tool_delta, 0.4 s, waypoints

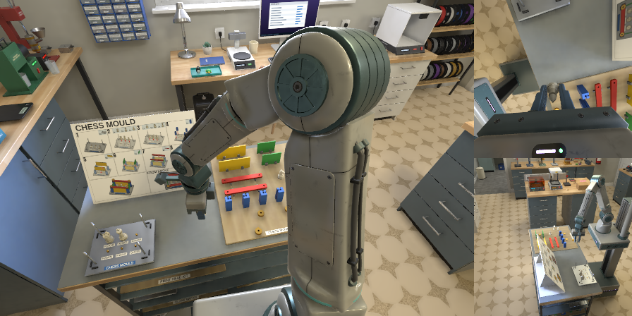R -103 594 373, 1 100 0, -3 0 100, 24. Base. Camera 746, 0 71 71, 100 0 0

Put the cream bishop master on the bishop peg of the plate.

R646501499500500500477 B500500500
